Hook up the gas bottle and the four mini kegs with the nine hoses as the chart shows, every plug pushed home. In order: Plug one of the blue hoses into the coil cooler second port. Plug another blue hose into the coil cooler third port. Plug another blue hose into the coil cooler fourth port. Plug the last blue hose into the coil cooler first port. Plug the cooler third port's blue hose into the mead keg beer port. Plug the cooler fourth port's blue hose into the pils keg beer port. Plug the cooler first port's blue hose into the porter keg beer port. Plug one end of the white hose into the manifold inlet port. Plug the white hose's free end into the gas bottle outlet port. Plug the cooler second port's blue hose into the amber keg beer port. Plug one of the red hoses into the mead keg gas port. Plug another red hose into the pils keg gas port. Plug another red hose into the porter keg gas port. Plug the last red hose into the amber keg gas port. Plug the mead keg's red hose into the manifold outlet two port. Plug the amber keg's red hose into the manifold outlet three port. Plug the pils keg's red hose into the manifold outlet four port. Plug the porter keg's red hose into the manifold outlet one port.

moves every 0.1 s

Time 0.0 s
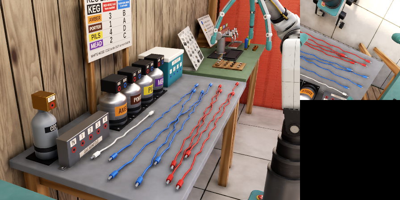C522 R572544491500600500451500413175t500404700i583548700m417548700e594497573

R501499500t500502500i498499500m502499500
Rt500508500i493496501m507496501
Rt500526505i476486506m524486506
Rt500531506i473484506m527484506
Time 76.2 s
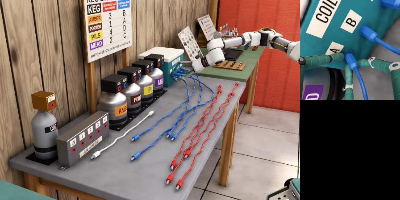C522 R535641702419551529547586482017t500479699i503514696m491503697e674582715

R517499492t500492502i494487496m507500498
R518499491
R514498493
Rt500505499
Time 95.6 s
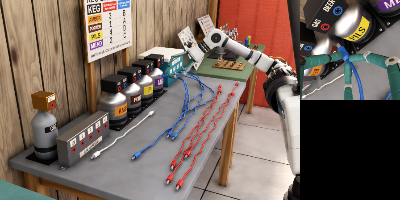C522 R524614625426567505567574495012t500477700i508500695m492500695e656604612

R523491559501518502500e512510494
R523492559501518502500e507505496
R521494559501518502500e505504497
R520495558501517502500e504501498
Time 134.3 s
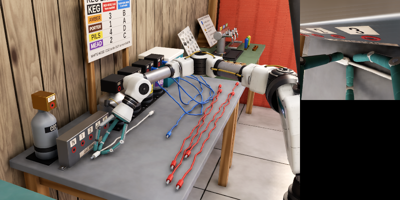C522 R450654507448574458558567547013t500478699i508503696m492503696e557589593

hold
hold
hold
hold
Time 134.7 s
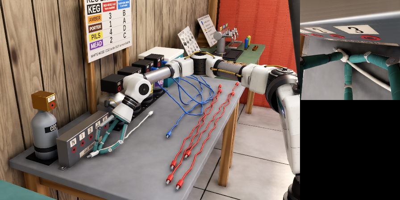C522 R450654507448574458558567547013t500477700i507501695m492501695e557589593

hold
hold
hold
hold
R504493497500502500500
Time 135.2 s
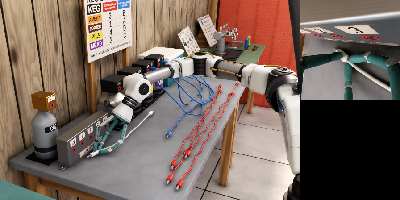C522 R450654507448574458558567547013t500477700i507501695m492500695e557589593

R507486494500505501500
R510480490500510501500e501476499
R512476487500515502500
R513474483499520502500
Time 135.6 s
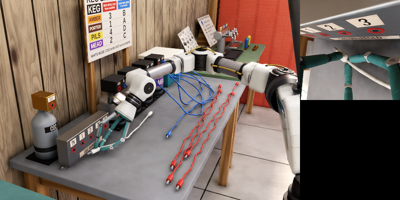C522 R452649505444574462561568541013t500477700i507501695m492500695e558582592

R513474480499522502500
R512475477499524502500
R510475473499524503500
R509476471499525503500e478469464
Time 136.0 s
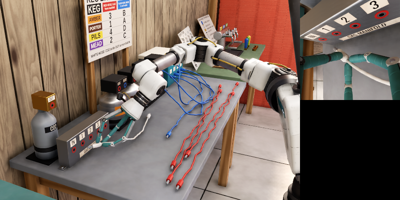C522 R455641499434572477568570523013t500477700i507501695m492500695e554571586

R507478468499525503500
R505482467500525503500
R502486465500525503500
R499491464500525503500
